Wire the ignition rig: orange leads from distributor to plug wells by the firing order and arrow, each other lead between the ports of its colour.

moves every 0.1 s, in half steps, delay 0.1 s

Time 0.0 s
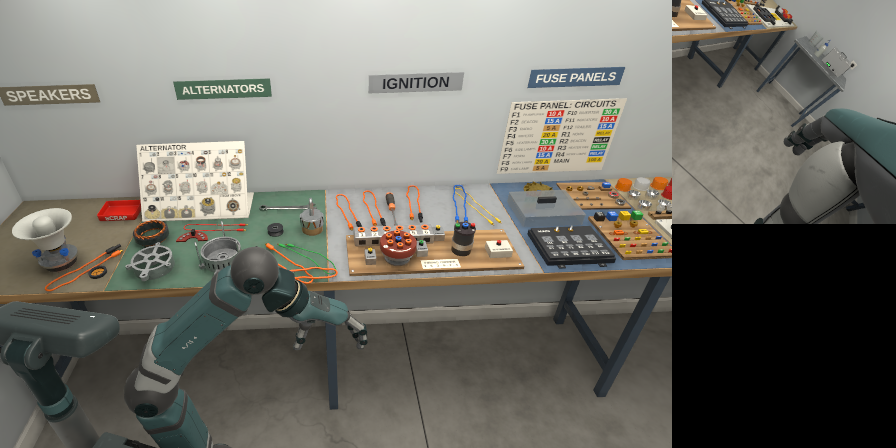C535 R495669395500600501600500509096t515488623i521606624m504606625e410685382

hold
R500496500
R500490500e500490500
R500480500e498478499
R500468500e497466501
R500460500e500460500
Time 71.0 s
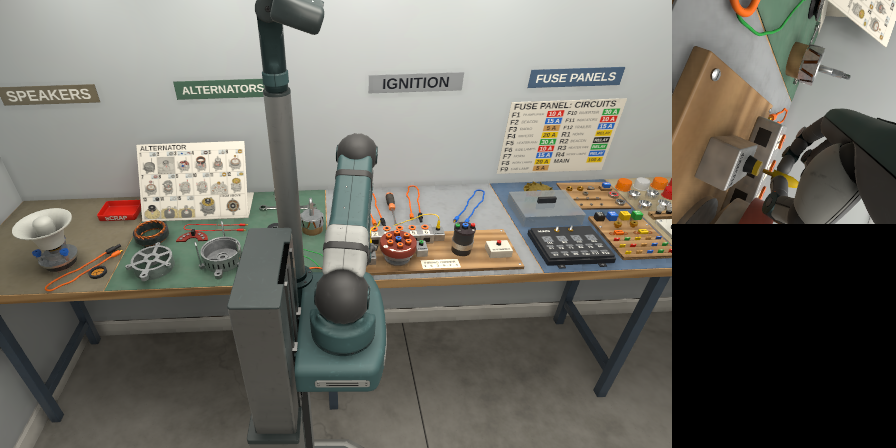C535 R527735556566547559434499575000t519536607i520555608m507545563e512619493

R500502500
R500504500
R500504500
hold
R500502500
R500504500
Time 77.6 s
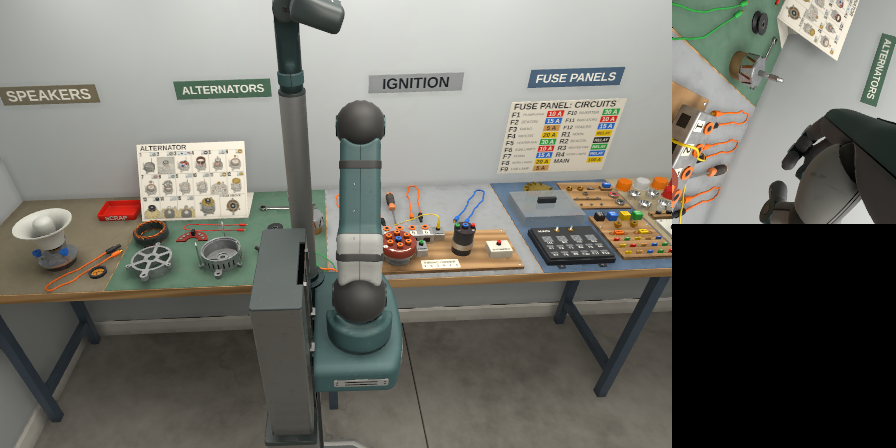C535 R524697548560547565426500568008t518531607i518563608m506544574e512588461

B547501524
R500500500 B553501526
B558501530
B561502532
B564502535
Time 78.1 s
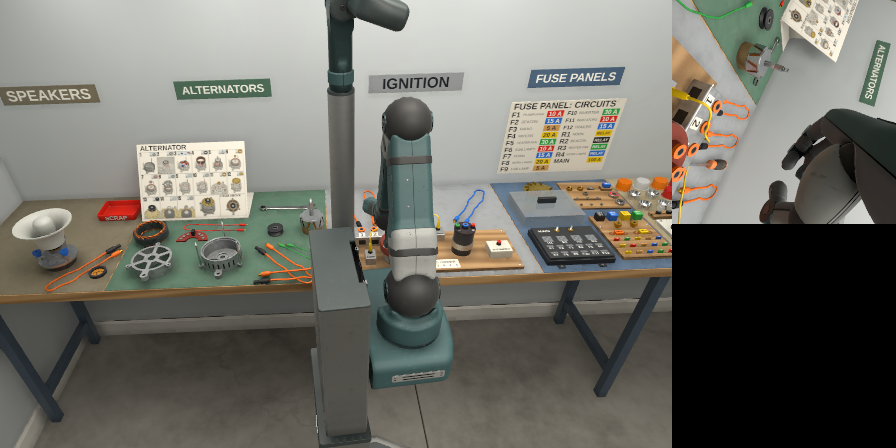C535 R539697552552547571420499560008t518531607i518563608m506544574e535588464

B568502535
B570502536
B570503537
B571503537
B571502535
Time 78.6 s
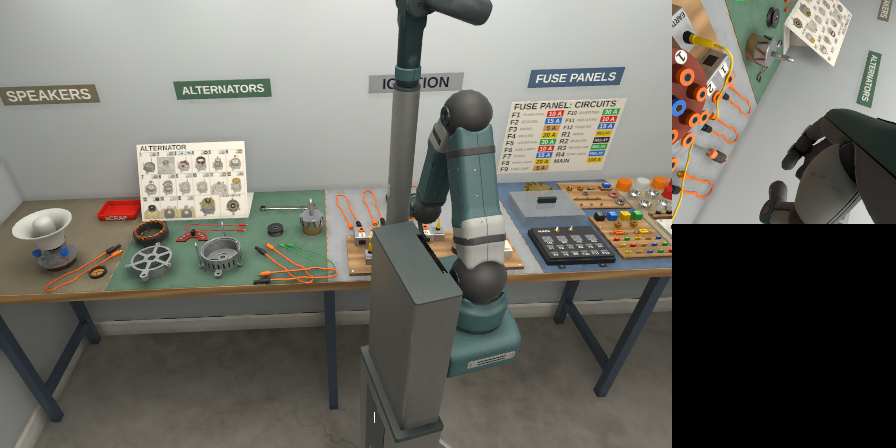C535 R557697560542547578412499547008t518531607i518563608m506544574e566588472

B569502534
B567502535
B564502534
B560502532
B556502530
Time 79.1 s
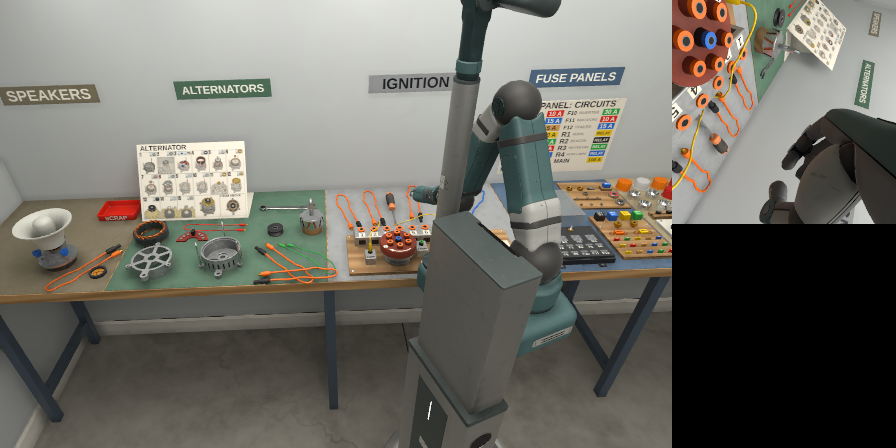C535 R575697571531547583406499535008t518531607i518563608m506544574e596588485

B552502526
B546501523
B540501519
B534501517
B527501514
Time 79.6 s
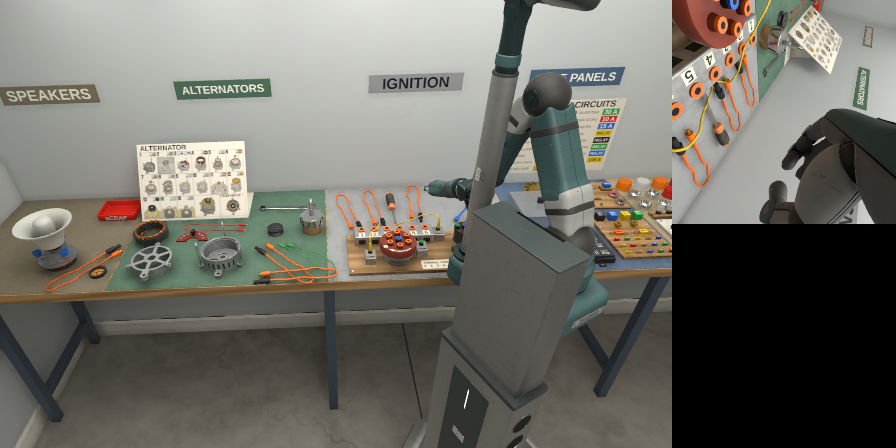C535 R587697579523547585404499526008t518531607i518563608m506544574e616588497

R500500500 B520501509
B512501506
B505501503
hold
hold
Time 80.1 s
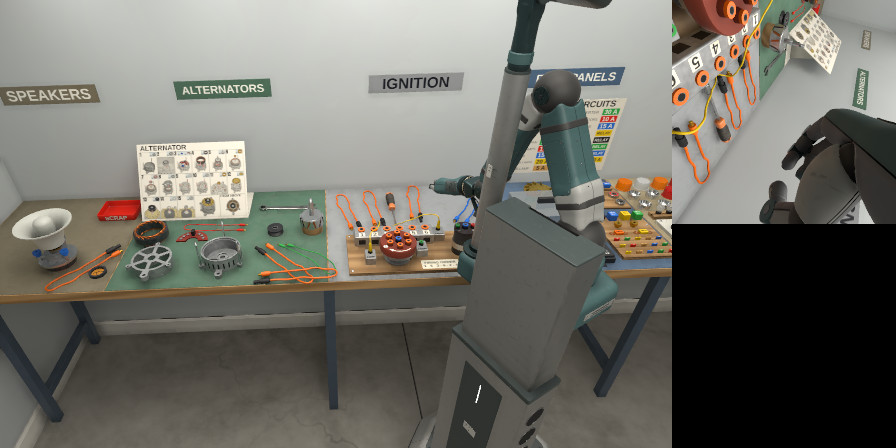C535 R591697582521547586403499524008t518531607i518563608m506544574e623588501

hold
hold
B504500500
B515500502
B530500504
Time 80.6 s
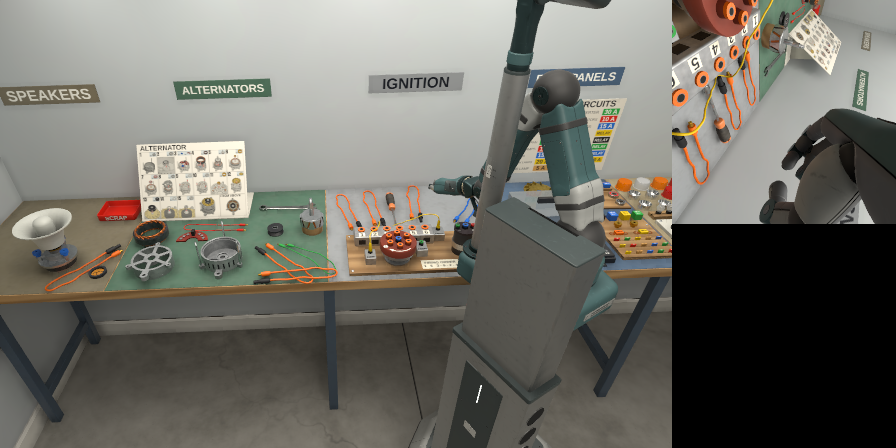C535 R590697582521547586403500524008t518531607i518563608m506544574e624588502

B543500504
B548500504
B545500505
B534500504
B518500501
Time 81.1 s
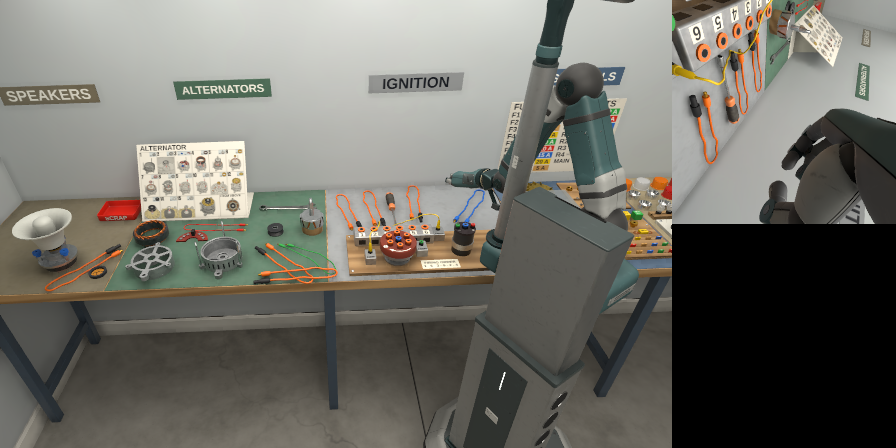C535 R607697594518547586402499521008t518531607i518563608m506544574e641588513

hold
hold
hold
hold
hold
